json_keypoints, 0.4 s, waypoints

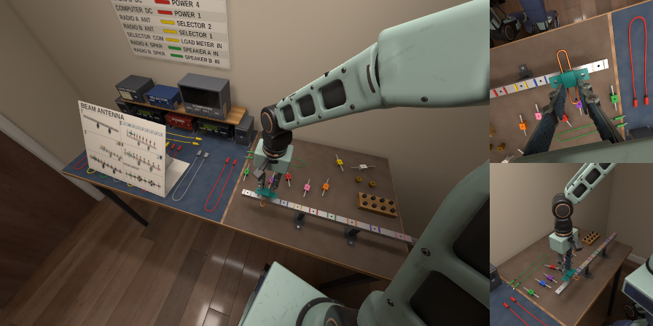R 297 289 145, 0 0 -100, -26 96 0, 25. Head 33 52. Camera -17 176 676, 52 34 -78, 55 -84 0
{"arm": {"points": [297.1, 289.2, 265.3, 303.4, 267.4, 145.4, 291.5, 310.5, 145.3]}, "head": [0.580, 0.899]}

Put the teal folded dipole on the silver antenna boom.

{"arm": {"points": [296.1, 287.4, 251.7, 301.0, 270.2, 131.8, 292.2, 304.1, 131.7]}, "head": [0.577, 0.899]}
